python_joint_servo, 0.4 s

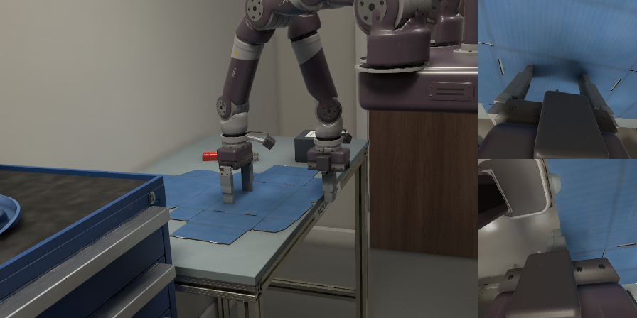R joints -25 58 39 98 -1 -16 -64, 283 -83 775, -1 0 -100, 100 1 -1, 0. L joints -22 74 18 62 0 26 23, 490 15 795, 0 0 -100, 1 -100 0, 94. Torso joints 817. Base. Camera -207 1253 1266, 47 -84 -26, -88 -47 -6
right.servo_j([-0.444, 1.014, 0.689, 1.716, -0.014, -0.274, -1.123])
right.gripper.move(0.000)
left.servo_j([-0.385, 1.284, 0.313, 1.081, -0.001, 0.462, 0.400])
left.gripper.move(0.094)
torso.move(0.817)
base.move(0.000, 0.000, 0.000)

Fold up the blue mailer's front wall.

right.servo_j([-0.441, 1.016, 0.684, 1.710, -0.017, -0.265, -1.124])
left.servo_j([-0.382, 1.323, 0.305, 1.049, 0.003, 0.464, 0.392])
